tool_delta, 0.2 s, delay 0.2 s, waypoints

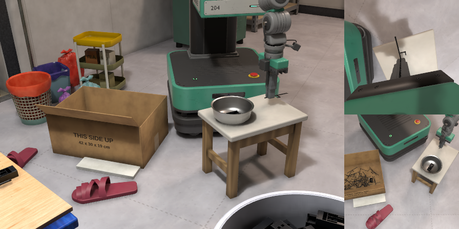R 337 592 1296, 0 100 0, 38 -1 -92, 2. Camera 897, -1 46 89, 100 3 0

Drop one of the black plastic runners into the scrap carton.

R500500481501500499498
